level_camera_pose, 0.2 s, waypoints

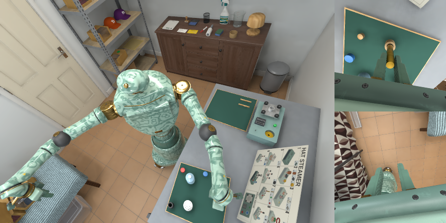R -843 837 104, 0 100 0, -91 0 41, 32. L 78 958 77, 0 100 -1, -27 -1 -96, 17. Base. Camera 1072, -16 81 56, 98 19 0
R289709276500600500409500541032 L519740269500600499473499404017 B500500500

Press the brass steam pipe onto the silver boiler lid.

L522735272499600500473499404009
